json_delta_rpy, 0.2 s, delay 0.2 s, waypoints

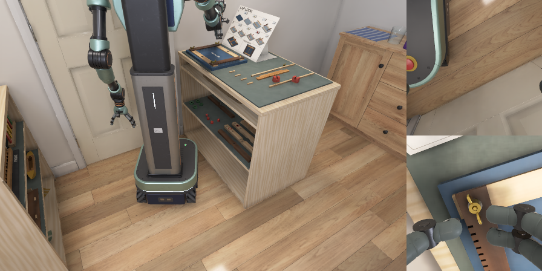R 618 -356 882, 0 0 -100, -97 -26 0, 21, tips 0 -20 130, 12 18 131, -12 18 131. L 80 286 489, 0 6 -100, 3 100 6, 126, tips 0 75 145, 12 -74 147, -12 -74 147. Base. Camera -1280 -248 1480, 78 0 -62, 0 -100 0

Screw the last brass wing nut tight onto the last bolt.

{"right": {"position": {"x": -0.4, "y": 0.1, "z": 1.1}, "rotation": {"roll": 0.0, "pitch": 0.2, "yaw": -0.8}, "grip": 0.17, "thumb": {"thumb_x": 0.0, "thumb_y": 0.2, "thumb_z": 0.0}, "index": {"index_x": 0.0, "index_y": -0.3, "index_z": 0.1}, "middle": {"middle_x": 0.0, "middle_y": 0.5, "middle_z": 0.0}}, "left": {"position": {"x": -0.5, "y": 0.6, "z": -0.3}, "rotation": {"roll": 0.0, "pitch": -0.1, "yaw": 0.2}}, "base": {"forward": 0.5, "left": 0.1, "turn_left": 0.0}}
